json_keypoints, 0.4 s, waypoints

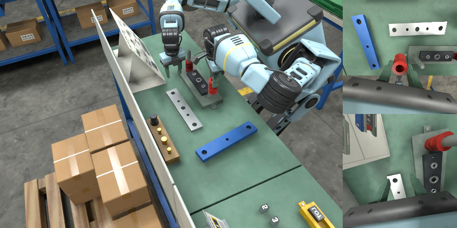R 498 -92 952, -1 -1 -100, -99 -14 1, 52. L 393 142 1060, 0 0 -100, -12 -99 0, 36. Base. Camera 744 922 1811, -14 -66 -74, -96 28 -7
{"right": {"points": [499.1, -90.9, 1072.0, 534.1, -86.4, 951.7, 462.5, -96.8, 952.2]}, "left": {"points": [392.7, 141.0, 1180.2, 389.9, 113.6, 1060.1, 396.7, 169.5, 1060.4]}, "base": [0.0, 0.0, 0.000]}

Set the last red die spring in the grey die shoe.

{"right": {"points": [499.1, -90.9, 1071.0, 534.1, -86.1, 950.7, 462.6, -97.1, 951.2]}, "left": {"points": [369.9, 57.1, 1194.8, 371.4, 47.0, 1074.8, 369.2, 66.8, 1074.8]}, "base": [-0.1, 0.0, 0.000]}
